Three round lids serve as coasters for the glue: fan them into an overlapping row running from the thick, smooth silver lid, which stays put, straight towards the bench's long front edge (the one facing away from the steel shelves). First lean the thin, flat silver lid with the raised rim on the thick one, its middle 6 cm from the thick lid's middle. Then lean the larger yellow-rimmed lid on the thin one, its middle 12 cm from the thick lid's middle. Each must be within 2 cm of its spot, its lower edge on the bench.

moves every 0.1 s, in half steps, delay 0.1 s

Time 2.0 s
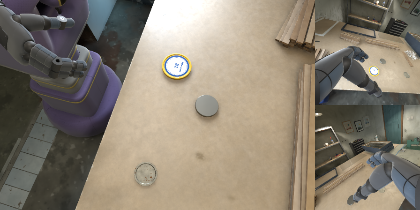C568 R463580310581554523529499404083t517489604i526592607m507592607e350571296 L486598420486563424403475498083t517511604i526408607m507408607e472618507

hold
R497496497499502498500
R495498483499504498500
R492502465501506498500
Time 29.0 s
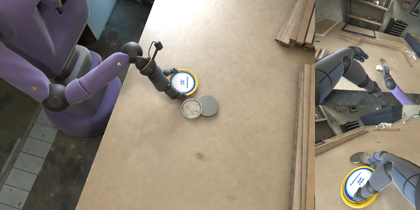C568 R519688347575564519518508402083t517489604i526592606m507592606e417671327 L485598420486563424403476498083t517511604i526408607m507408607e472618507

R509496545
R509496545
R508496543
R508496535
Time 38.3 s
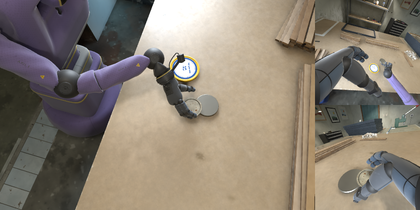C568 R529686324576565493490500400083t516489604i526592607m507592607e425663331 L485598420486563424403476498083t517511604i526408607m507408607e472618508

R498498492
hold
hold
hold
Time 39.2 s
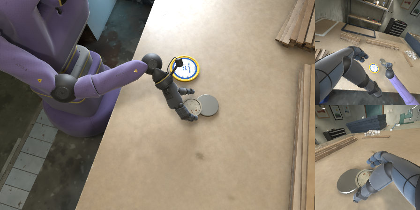C568 R529689323576564496493502400083t516489604i526592607m507592607e424664330 L485598420486563424403476498083t517511604i526408607m507408607e472618508

R496508501
R498508501
R498504499
R498496499
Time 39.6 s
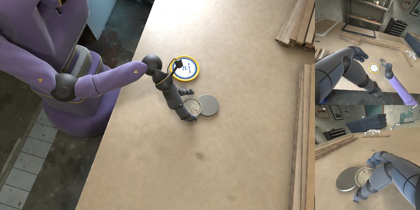C568 R529690323577564496494502400083t516489604i526592607m507592607e424665331 L485598420486563424403476498083t517511604i526408607m507408607e472618508

hold
hold
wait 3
R497496503
R496496507
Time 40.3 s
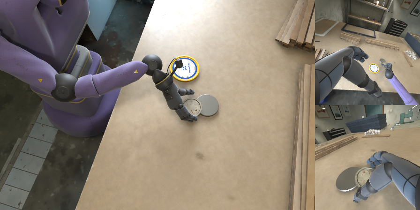C568 R529690323576564496493502400083t516489604i526592607m507592607e424664331 L485598420486563424403476498083t517511604i526408607m507408607e472618508

R498496513
R499496517
R499496519
R499496519
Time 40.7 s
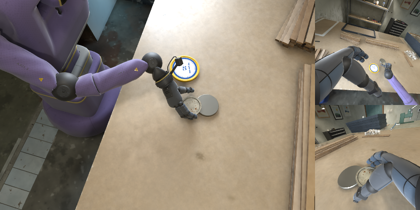C568 R529690326576564496493502400083t516489604i526592607m507592607e425665333 L485598420486563424403476498083t517511604i526408607m507408607e472618508

R499498517
R498498513
R496496509
R497496505
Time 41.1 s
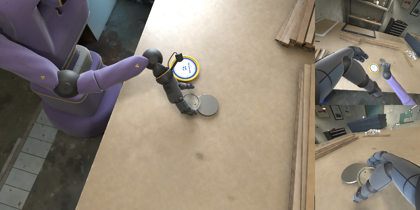C568 R529690330576564496493502400083t516489604i526592607m507592607e425665334 L485598420486563424403476498083t517511604i526408607m507408607e472618508

hold
hold
hold
R497492497t500492496i500512493m500512493
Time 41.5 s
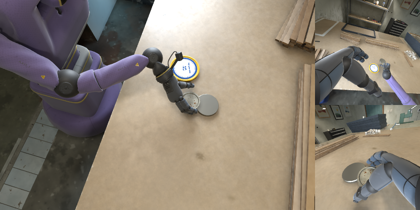C568 R530690330576564496493502400083t516489604i526592607m507592607e425665335 L485598420486563424403476498083t517511604i526408607m507408607e472618508

R496484495t500484491i500518488m500518488
R497472503499498498500t500481487i500518487
R496464514499496498500i500512490m500511491
R492472531499488498500i500506495m500506495
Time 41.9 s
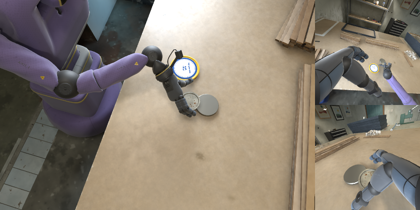C568 R529685331577564497495502400083t517471593i526610595m507610595e425664334 L485598420486563424403476498083t517511604i526408607m507408607e472618508

R491486546497478497500
R489496557497470497500t500499498e488510489
R490498559497468497500
R491498561496468495500
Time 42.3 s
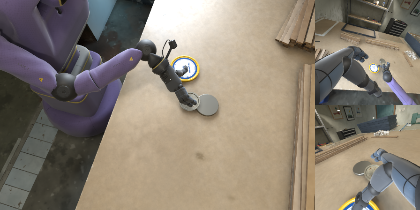C568 R528683343577562511515500401083t517469590i526613592m507613592e423667331 L485598420486563424403476498083t517511604i526408607m507408607e472618508

R491500563496466495500
R491500563497466497500
R490502559497470497500
R492506550497474497500e497502497
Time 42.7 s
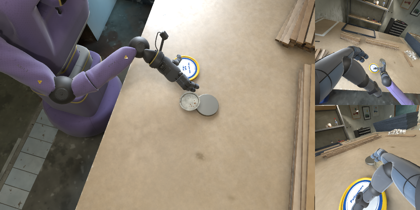C568 R527684357575561528538496407083t517469590i526613592m507613592e420669331 L485598420486563424403476498083t517511604i526408607m507408607e471618508

R494512543499478496500e499502496
R494514531499486498500
R495516520
R497506511
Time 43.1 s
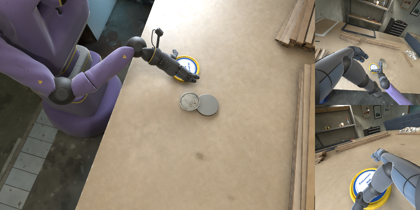C568 R527688364572560535547495412083t517469590i526613592m507613592e420670331 L485598420486563424403476498083t517511604i526408607m507408607e472618507

hold
hold
R498498499
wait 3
R499498496
hold
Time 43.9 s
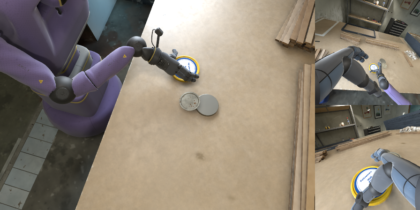C568 R527688365572560535547495412083t517469590i526613592m507613592e420670331 L485598420486563424403476498083t517511604i526408607m507408607e472618507

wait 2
R496498501
R496504501
R496508501
R496508499
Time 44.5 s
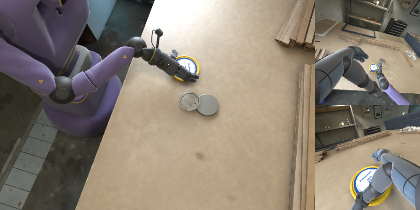C568 R526689365572560535547495412083t517469590i526613592m507613592e419671332 L485598420486563424403476498083t517511604i526408607m507408607e472618507

R496508499
R498510499
R498510501
R496508501
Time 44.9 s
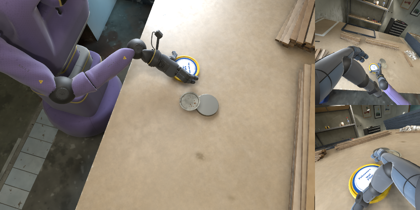C568 R526692364572560535547495412083t517469590i526613592m507613592e419672332 L485598420486563424403476498083t517511604i526408607m507408607e472618507

R496508499
R498508499
R498496499t499500500
hold
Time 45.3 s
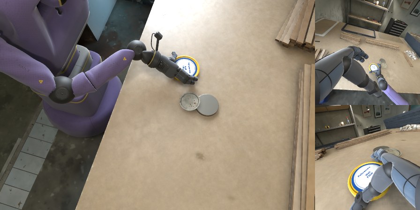C568 R526693365572560535547495412083t519469590i526613592m507613592e418672332 L485598420486563424403476498083t517511604i526408607m507408607e472618507

Rt498500500
Rt498500500
hold
Rt498500500
Rt498502503i500495504m500495504
Rt499509508i500488509m500488509
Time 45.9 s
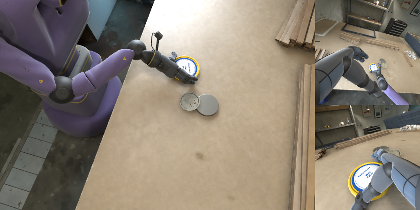C568 R526693365572560535547495412083t517469590i526612593m507612593e419672332 L485598420486563424403476498083t517511604i526408607m507408607e472618507

R499498498t500511509i500488509m500488509
Rt500510508i500488509m500498502
Ri500488507m500504496
Rt498501500i500497500m500498500
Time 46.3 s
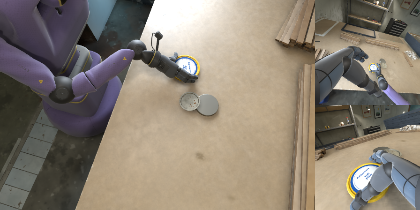C568 R526692364572560535547495412083t519475597i526605600m507605600e419672332 L485598420486563424403476498083t517511604i526408607m507408607e472618507

Rt497499497i500494501m500496500
Rt496501498i500492502m500494501
Rt497503501m500496502
R496500501t497507504i500492503m500496502
Rt498506504m500496502
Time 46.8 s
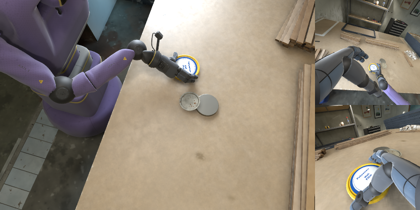C568 R526692364572560535547495412083t519474595i526603600m507603600e419672332 L485598420486563424403476498083t517511604i526408607m507408607e472618507

hold
hold
R496498501493500496500
R496494499485498492500
R496490499482498489500
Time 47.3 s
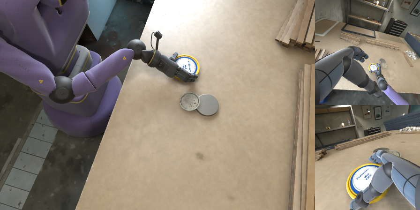C568 R526691365573560533548489413083t520476596i526603600m507603600e418672332 L485598420486563424403476498083t517511604i526408607m507408607e472618507

R494490495482498489500
R493490492483498490500
R492492488485498492500t496502501m500495502
R493496492490498495500
